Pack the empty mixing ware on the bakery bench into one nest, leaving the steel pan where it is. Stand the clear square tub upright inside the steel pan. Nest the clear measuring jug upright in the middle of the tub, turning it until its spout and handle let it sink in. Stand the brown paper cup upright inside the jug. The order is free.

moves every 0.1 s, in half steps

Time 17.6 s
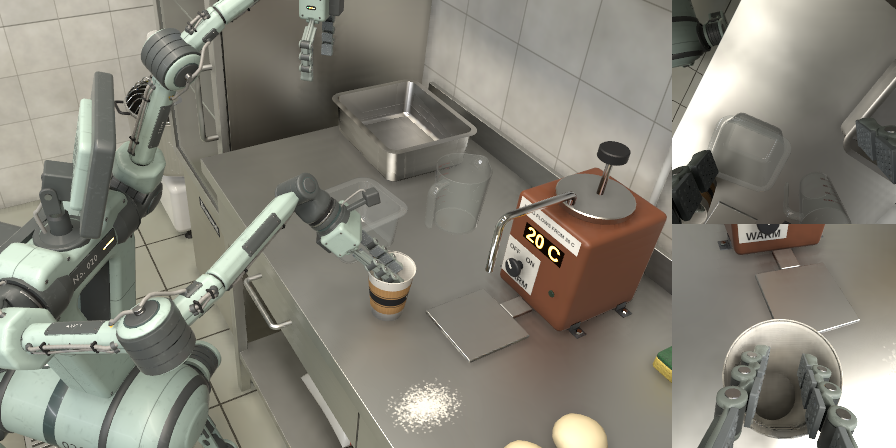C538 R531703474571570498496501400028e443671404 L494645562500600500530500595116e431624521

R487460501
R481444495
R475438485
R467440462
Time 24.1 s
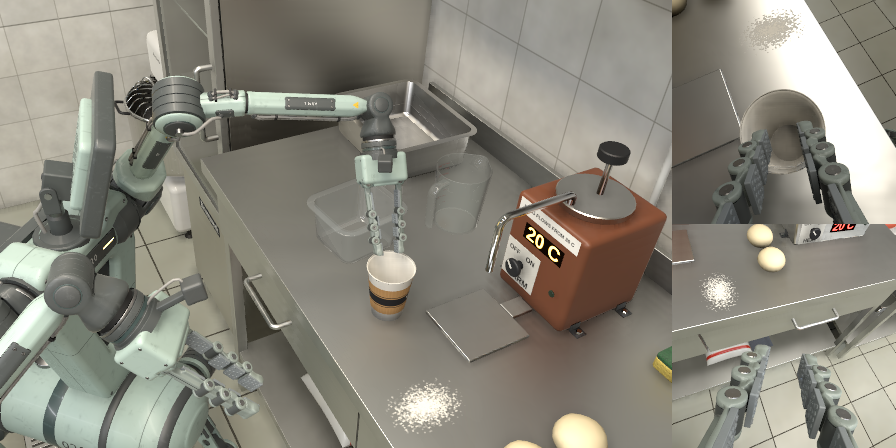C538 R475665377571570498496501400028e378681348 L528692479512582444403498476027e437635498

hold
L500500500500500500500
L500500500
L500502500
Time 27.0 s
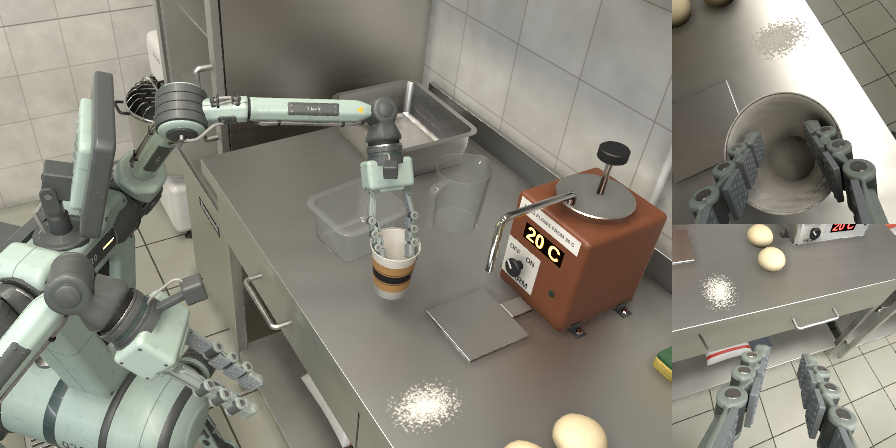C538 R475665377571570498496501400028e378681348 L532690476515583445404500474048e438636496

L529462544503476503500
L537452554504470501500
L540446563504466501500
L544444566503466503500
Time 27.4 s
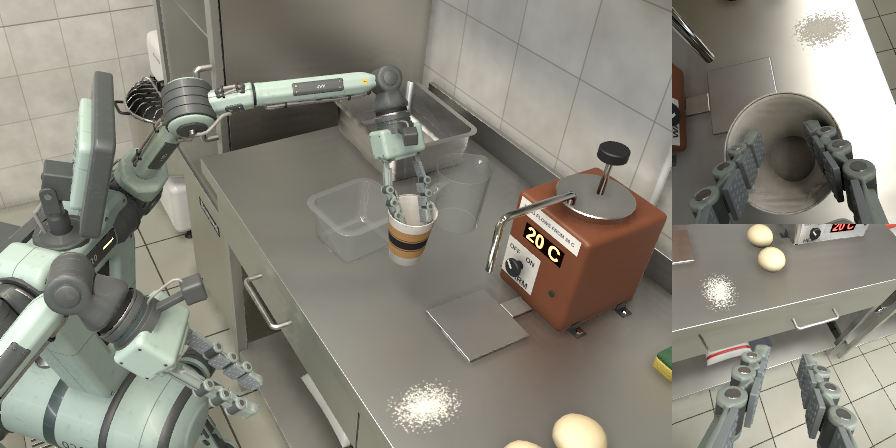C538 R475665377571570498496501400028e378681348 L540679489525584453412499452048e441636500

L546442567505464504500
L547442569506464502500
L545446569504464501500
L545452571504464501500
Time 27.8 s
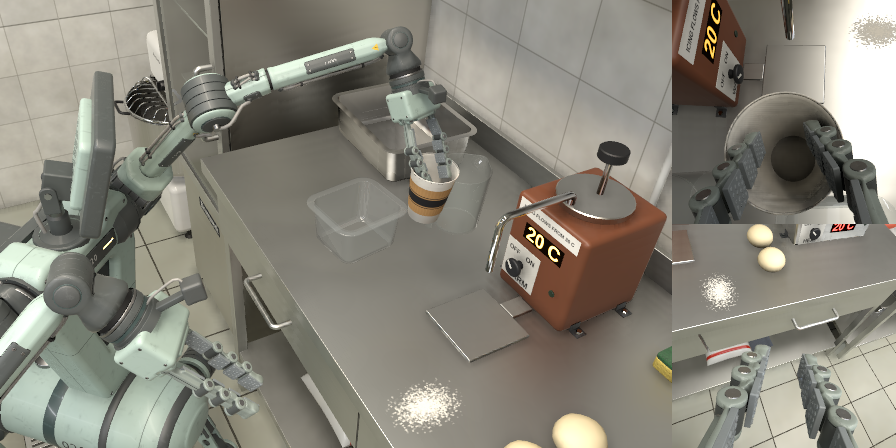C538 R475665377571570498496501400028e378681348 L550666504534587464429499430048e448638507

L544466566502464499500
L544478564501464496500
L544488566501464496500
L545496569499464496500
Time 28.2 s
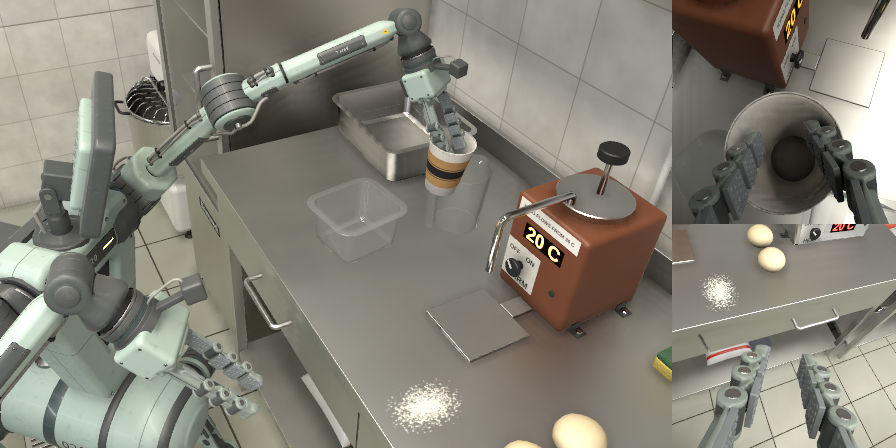C538 R475665377571570498496501400028e378681348 L560662519544587476451501413048e456641514

L547502571497464495500
L547504571500464494500
L544506566498464493500
L541506561496464491500
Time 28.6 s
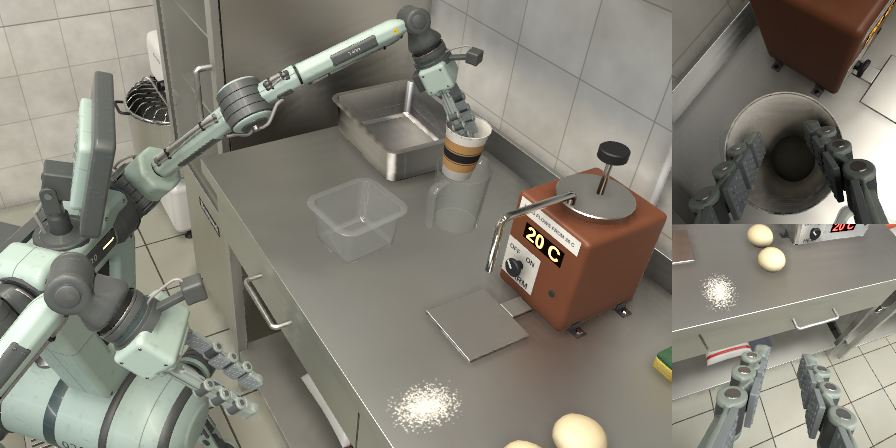C538 R475665377571570498496501400028e378681348 L570663534553584488477500403048e462645521

L538510558496466491500
L533522551498468491500e508508500
L522548533500480494500
L510570515
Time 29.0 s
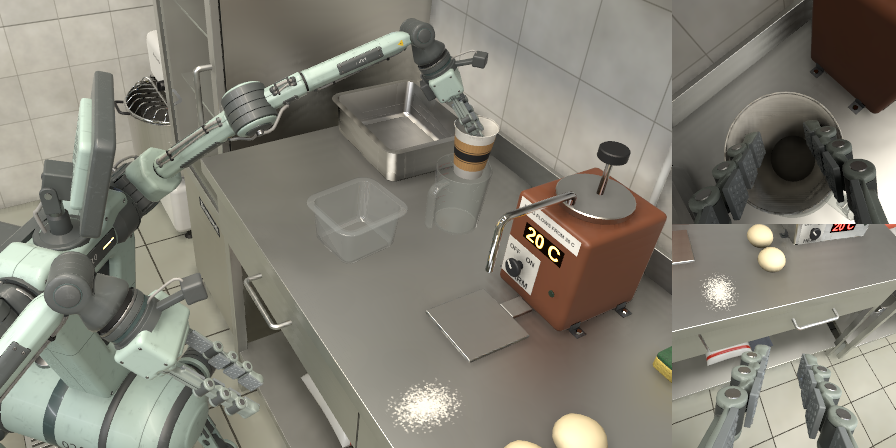C538 R475665377571570498496501400028e378681348 L576671544558581497496500400048e464647520

L503582505
L500588500
L498588499
L498582499
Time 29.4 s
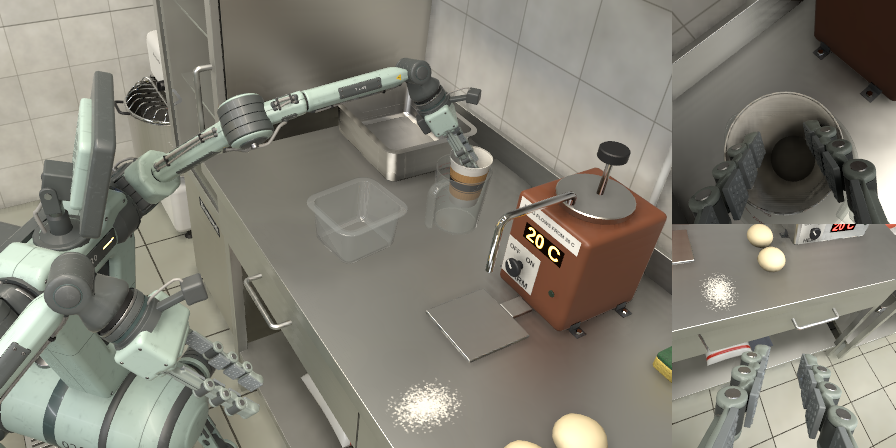C538 R475665377571570498496501400028e378681348 L576690544559581497496500400048e463649512

L500568500
L499554502
L498542499
L498530499
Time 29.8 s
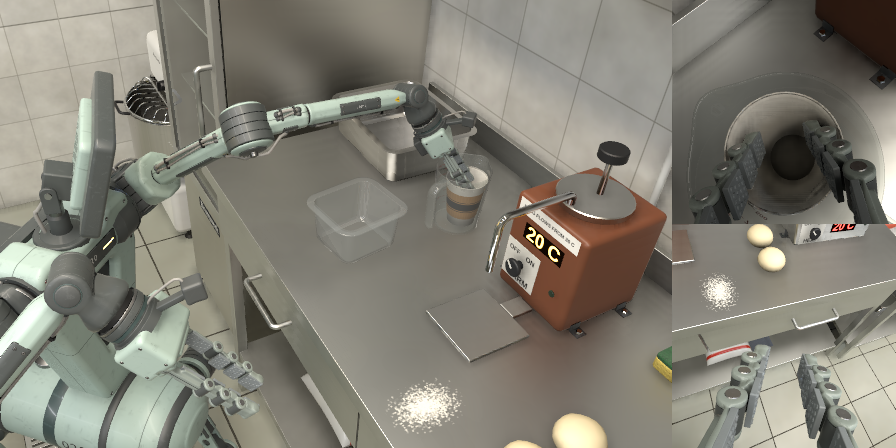C538 R475665377571570498496501400028e378681348 L576702544558581497496500400048e463651509

L500514500
hold
L500502500499500502490
L500502500499500502490
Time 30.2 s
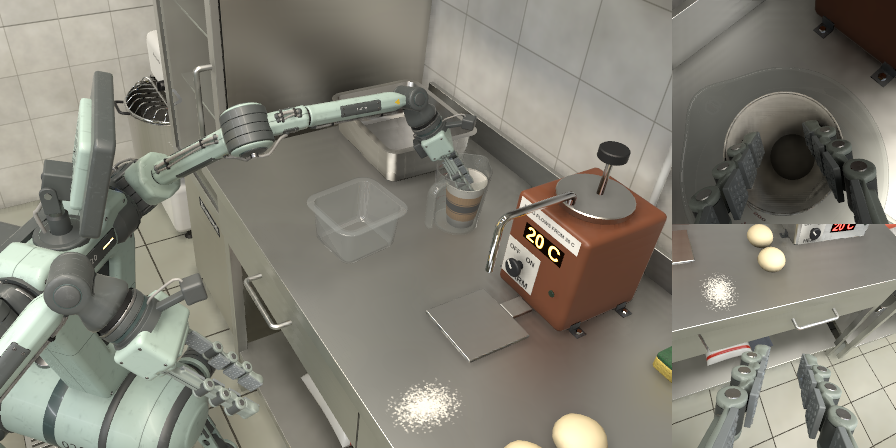C538 R475665377571570498496501400028e378681348 L576702544558581497495500400048e464651509

L502500501500500500490
hold
hold
L500500500500500500481
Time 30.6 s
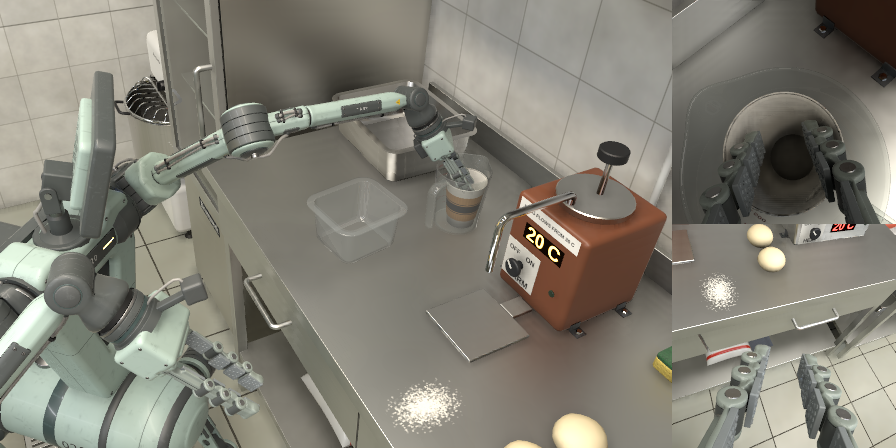C538 R475665377571570498496501400028e378681348 L576703544558581497496500400038e464652509

hold
hold
hold
hold
L498478499
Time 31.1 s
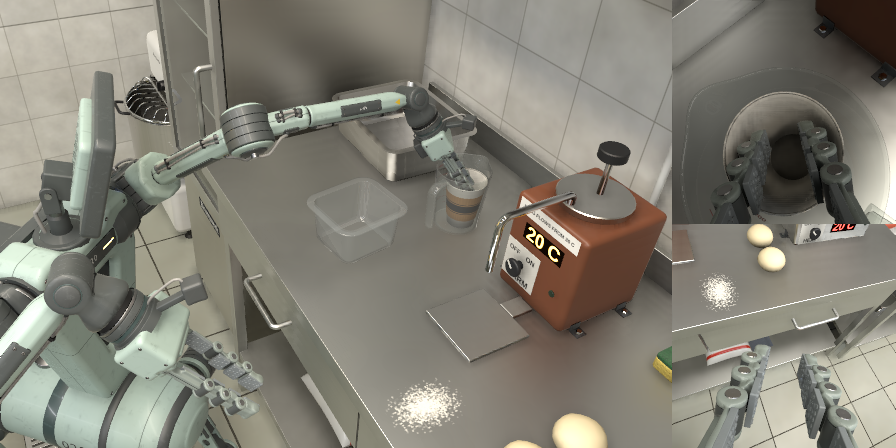C538 R475665377571570498496501400028e378681348 L576703544558581497496500400028e464652509

L496452501
L492432500
L490426499500500500526
L484438498499506502500
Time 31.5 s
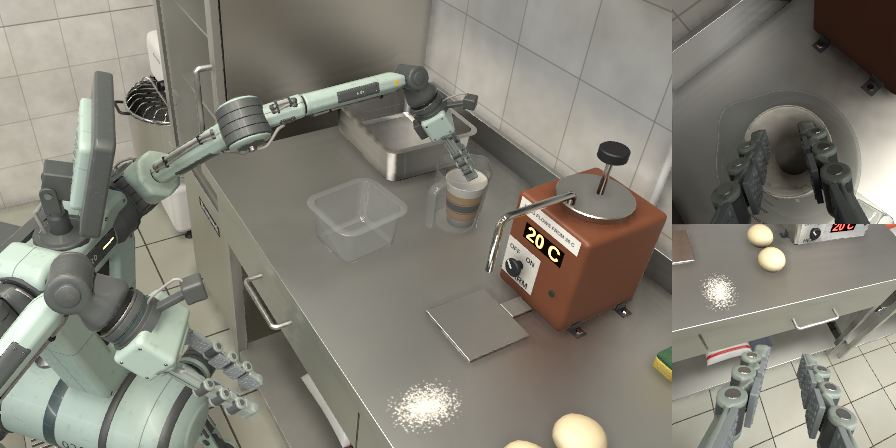C538 R475665377571570498496501400028e378681348 L574689544558581497496500400028e462648511

L476456495499512504500e482472520
L467474493499522504500e479468523
L457486490498532506500e479472523
L453496489498536508500
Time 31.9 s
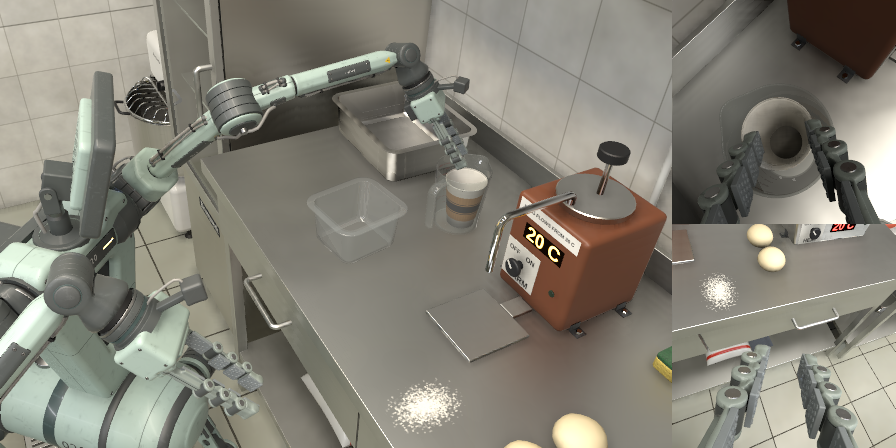C538 R475665377571570498496501400028e378681348 L567682543554583488479499402048e457642515

L453502489498538508500
L449506488496538505500
L445510489495536503500
L442514486495536503500e482484505
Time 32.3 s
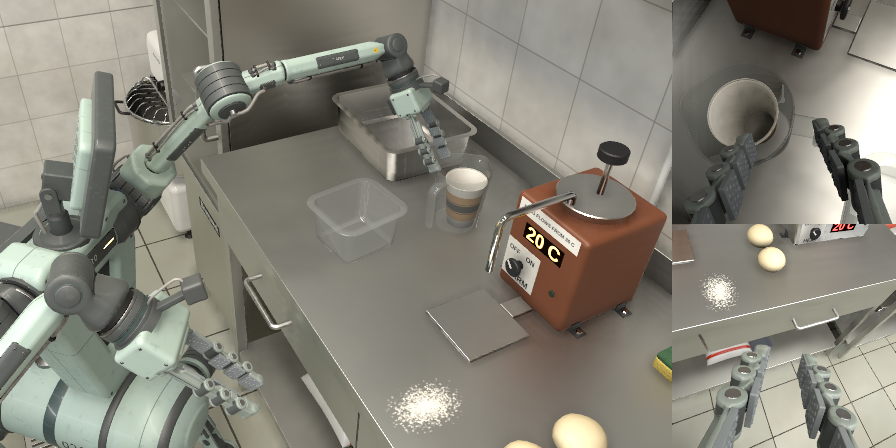C538 R475665377571570498496501400028e378681348 L556683540545584471453496412054e452637519

L442518486495538503500e487490501
L446520487495538503500
L447522489495534503500e494492507
L449528490495530503500e498498493
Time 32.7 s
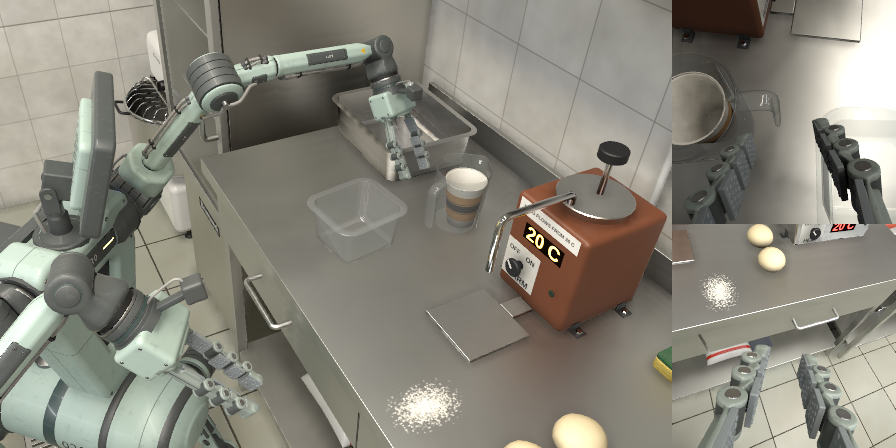C538 R475665377571570498496501400028e378681348 L545687538536584458432492427054e449634520

L451530488496526501500e493496494
L457530490496522501500e490494499
L465526492496516499500e495500495
L480516497498508499500e500502492
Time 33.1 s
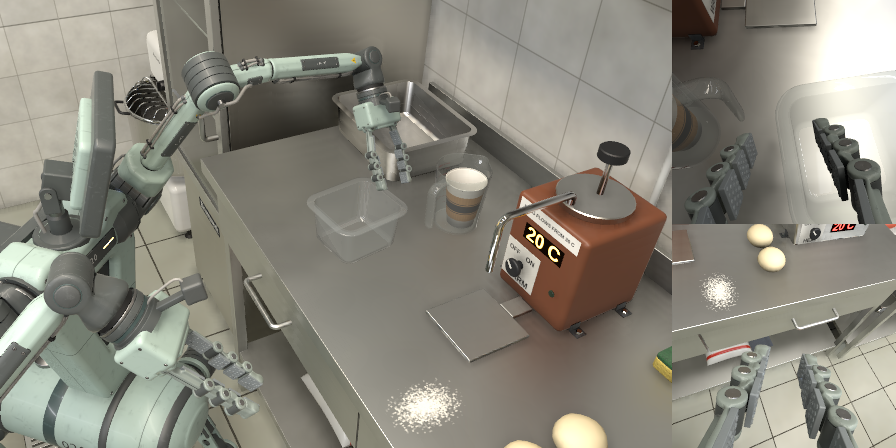C538 R475665377571570498496501400028e378681348 L533694535527581449419490442054e447633518

hold
L500500500
hold
L501502498
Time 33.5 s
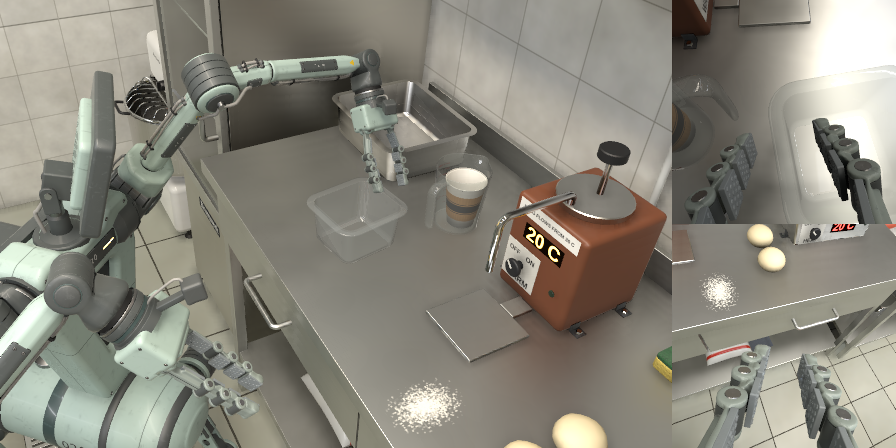C538 R475665377571570498496501400028e378681348 L533695535526582448419490443054e448634518

L503514497
L504530493
L507542490
L508546488
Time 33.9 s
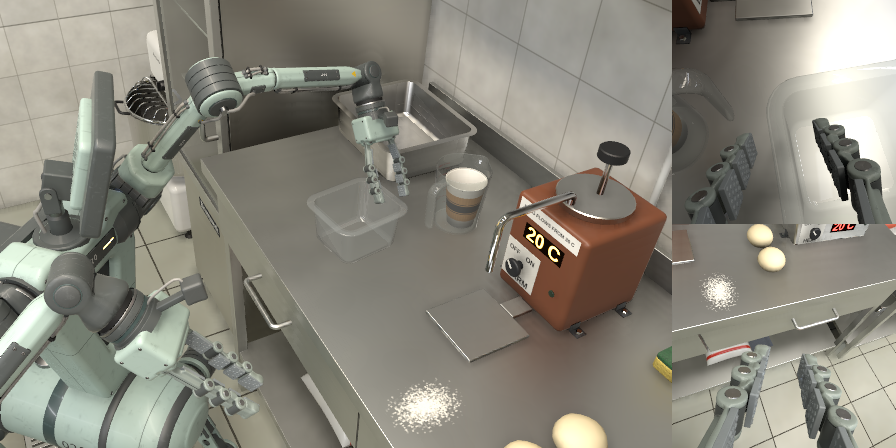C538 R475665377571570498496501400028e378681348 L534702533526582449419490443054e449635517

L508548488
L508546488
L505540489
L504532493
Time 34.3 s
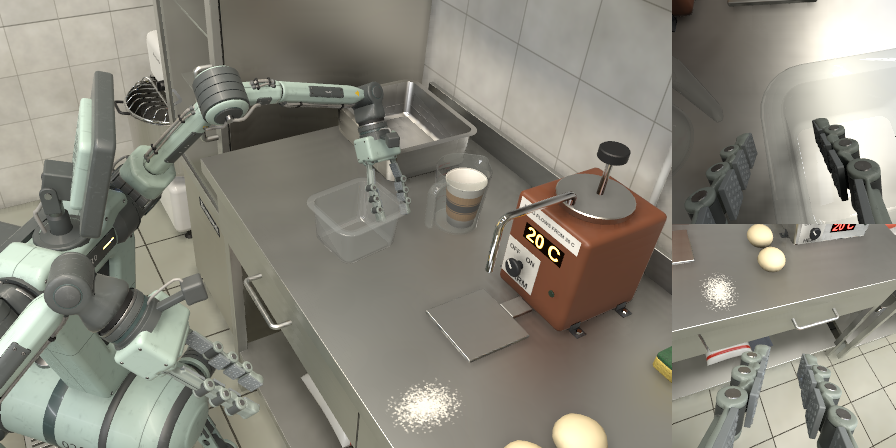C538 R475665377571570498496501400028e378681348 L535712531526582449419490443054e452638515

L501516496
L500504500499500502500
hold
L500500500500500500460
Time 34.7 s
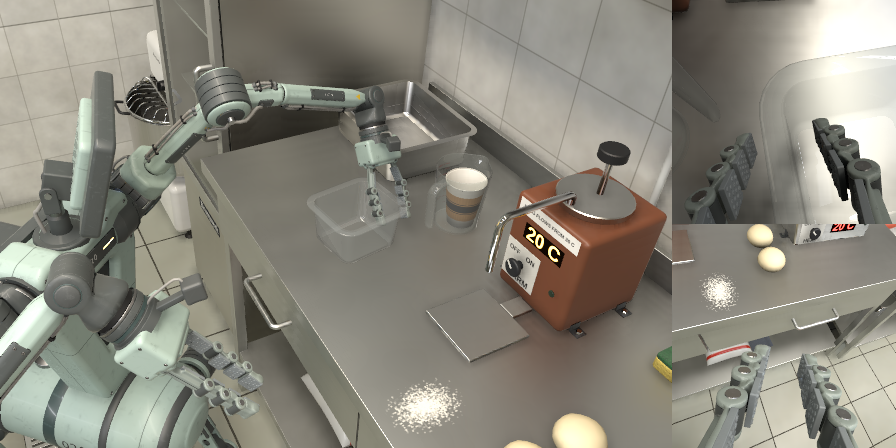C538 R475665377571570498496501400028e378681348 L535713530526582448419489443054e453639515

L500500500500500500460
L500498500500500500460
L500500500
L500500500500500500460
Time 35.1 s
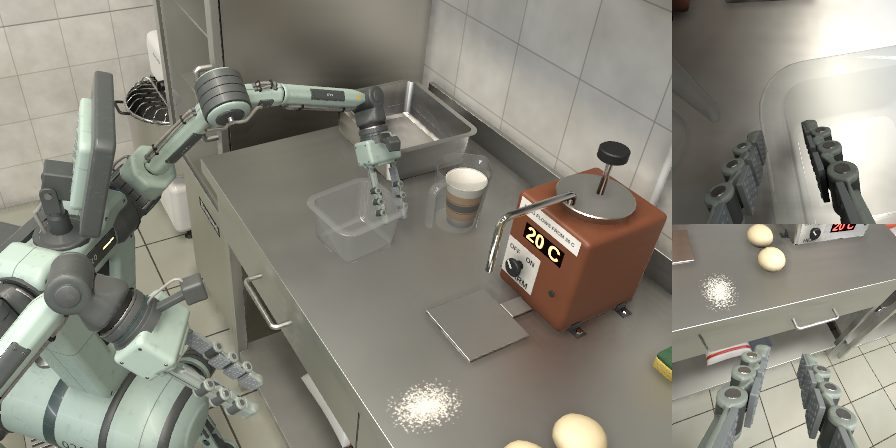C538 R475665377571570498496501400028e378681348 L535713530526582448419489443028e453639515

L500500500500500500465
hold
hold
L500498500
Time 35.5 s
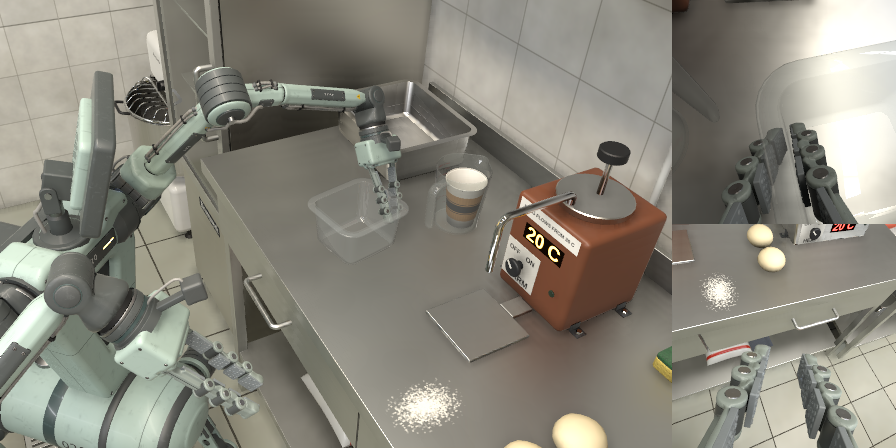C538 R475665377571570498496501400028e378681348 L535713530525582448419489443014e453639515

L500486500
L500472500
L500460500
L500456500
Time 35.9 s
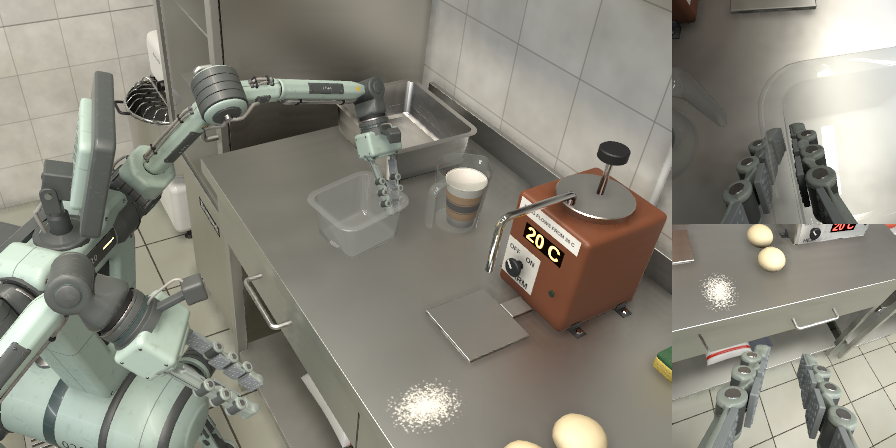C538 R476665377571570498496501400028e378681348 L535708530526582449419490443013e452637515

L500462500
L498470499
L500484500
L500494500
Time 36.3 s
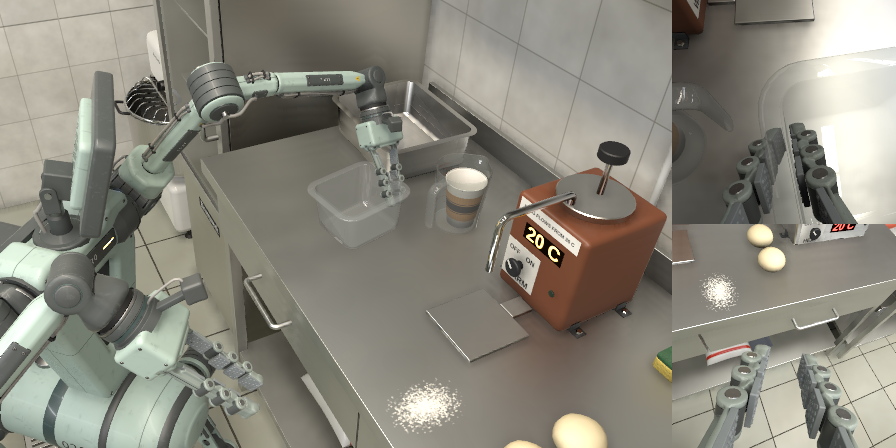C538 R475665377571570498496501400028e378681348 L536701530526582449419490443013e450636515

hold
hold
L501490519499492504500
L503482542501484504500
L506478562501480504500
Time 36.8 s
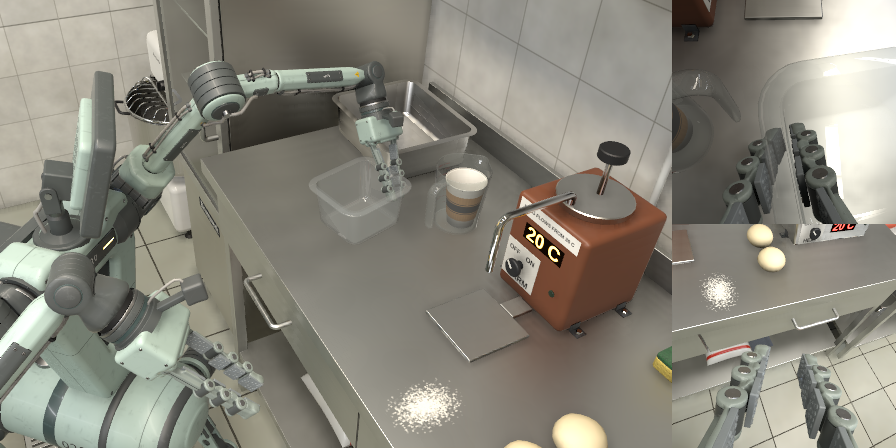C538 R476665377571570498496501400028e378681348 L536700533527582450421489439013e450636516

L508474575501474504500
L509470586503468505500
L509466594502466507500
L510464596502466507500
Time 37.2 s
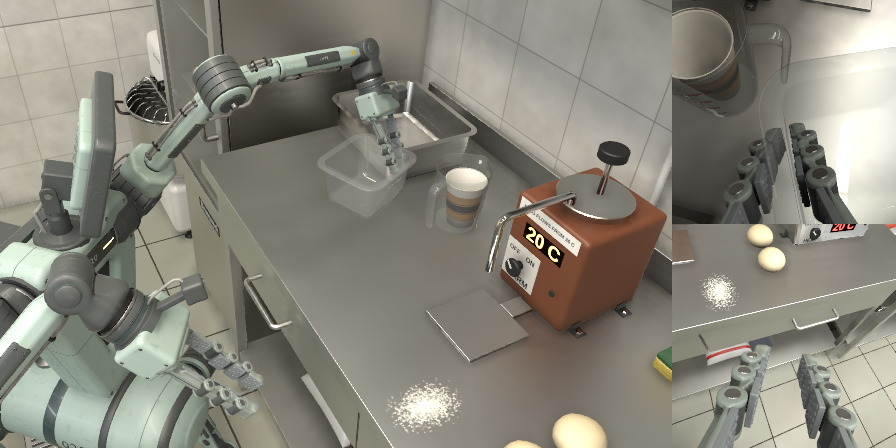C538 R475665377571570498496501400028e378681348 L538693553535584459439488422013e452636523

L510466598503464505500
L510466598503464505500e506504539
L508466598503464505500e510506546
L510470598503464505500e514510546
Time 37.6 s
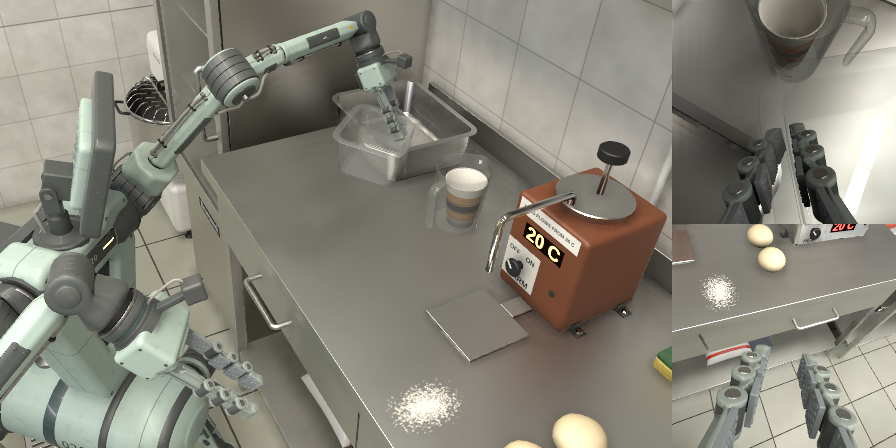C538 R475665377571570498496501400028e378681348 L540686576542586472463488408013e455637532

L510478598503464505500e516516546
L510484598501464502500
L510492596499466498500
L510498596499466496500
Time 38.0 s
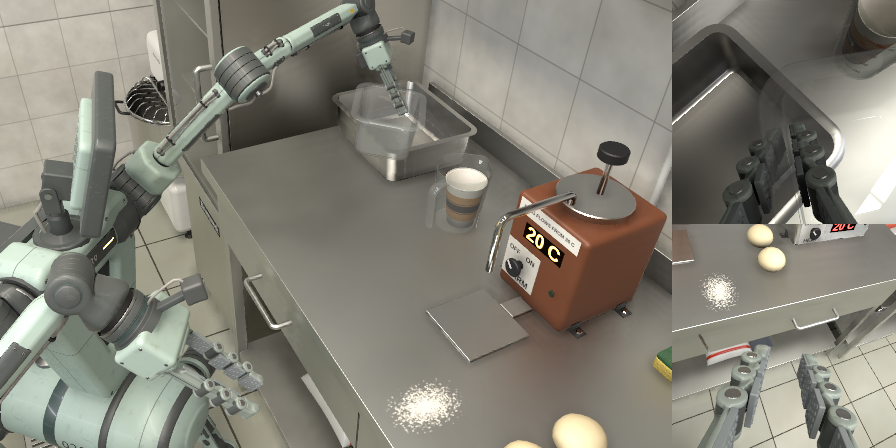C538 R476665377571570498496501400028e378681348 L542683595545588483487488402013e459641544

L510500598499464496500
L509502600499464498500
L509504600499466498500
L508504596500466494500
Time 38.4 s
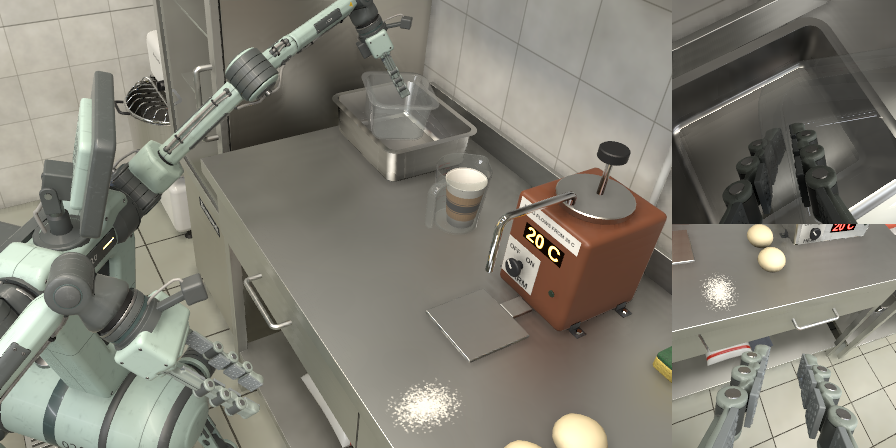C538 R476665377571570498496501400028e378681348 L545683620550586498517488402013e462648557

L510502590498466491500
L509506588498466491500
L508518583498468491500
L505544555498478493500
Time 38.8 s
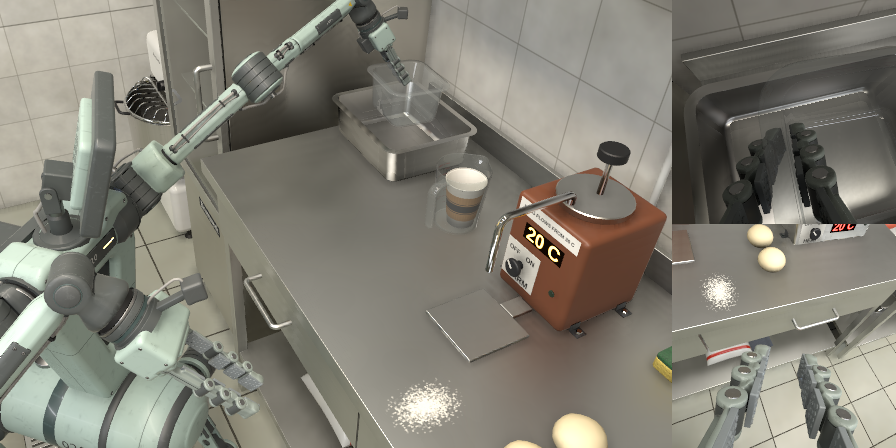C538 R476665377571570498496501400028e378681348 L547686640554583511541485410013e463655568

L503566526
L500576506
L500576500
L499566498
